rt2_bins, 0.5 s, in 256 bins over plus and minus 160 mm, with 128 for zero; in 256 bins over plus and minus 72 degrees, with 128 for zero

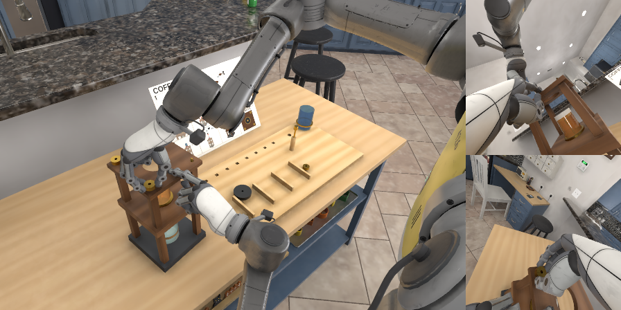R 608 141 321, -1 -1 -100, 68 73 -1, 17, tips 16 34 134, 26 67 135, 7 66 134, -11 43 71. L 569 90 251, 87 6 -49, -49 -4 -87, 0, tips 27 -85 102, 31 -119 131, 5 -44 70, -11 -40 63. Base. Camera 186 463 836, 42 -64 -65, -83 -56 2

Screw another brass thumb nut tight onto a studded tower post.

0 125 128 128 128 128 22 254 129 134 126 128 124 127 127 124 127 128 128 126 128 128 128 128 128 128 255 128 128 128 128 128 128 128 128 128 128 128 128 128 128 128
